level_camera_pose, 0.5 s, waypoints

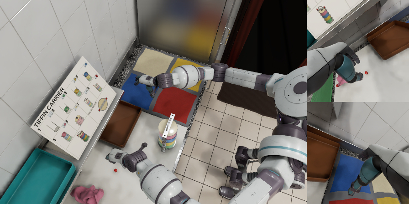R -57 1362 910, -10 99 8, -76 -13 64, 119, tips 21 -14 152, 30 130 154, 6 130 155. L -181 1328 412, -2 100 1, 92 3 -38, 40, tips 21 -28 153, 30 -88 154, 6 -88 154. Base. Camera 1519, 0 86 51, 100 0 0
R486841477490599508424487564119t500500500i500500500m500500500 L455832353498600501592503462040t500500500i500500500m500500500 B500500500

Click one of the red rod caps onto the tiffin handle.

L444866353501600500592499461040
